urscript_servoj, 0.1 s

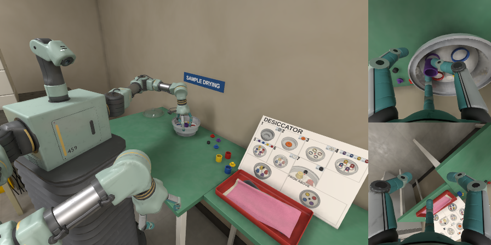R joints 86 30 -76 101 -113 97 132, 489 -30 136, -1 39 -92, 0 92 39, 80, tips 0 -48 147, 41 24 147, -42 24 147. L joints 84 114 -85 115 -122 99 145, 227 604 81, 11 5 -99, -99 10 -10, 52, tips 0 12 145, 49 -28 147, -28 -20 150. Torso joints 345. Base. Camera 725 -332 616, -42 79 -44, 87 48 3
servoj([1.5060, 0.5178, -1.3270, 1.7711, -1.9638, 1.6857, 2.3010]) # right
rq_move(111) # right
set_thumb([0.000, -0.048, 0.147]) # right
set_index([0.041, 0.024, 0.147]) # right
set_middle([-0.042, 0.024, 0.147]) # right
servoj([1.4737, 1.9891, -1.4896, 1.9998, -2.1249, 1.7271, 2.5311]) # left
rq_move(162) # left
set_thumb([0.000, 0.012, 0.145]) # left
set_index([0.049, -0.028, 0.147]) # left
set_middle([-0.028, -0.020, 0.150]) # left
set_torso([0.345])
set_base([0.000, 0.000, 0.0000])

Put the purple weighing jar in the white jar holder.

servoj([1.5061, 0.5174, -1.3272, 1.7699, -1.9634, 1.6860, 2.3002]) # right
set_thumb([0.000, -0.049, 0.147]) # right
set_index([0.042, 0.024, 0.147]) # right
servoj([1.4938, 2.0178, -1.5232, 2.0541, -2.1609, 1.6706, 2.5854]) # left
rq_move(188) # left
set_thumb([0.000, 0.006, 0.143]) # left
set_middle([-0.020, -0.012, 0.148]) # left
set_base([0.000, 0.000, -0.0001])
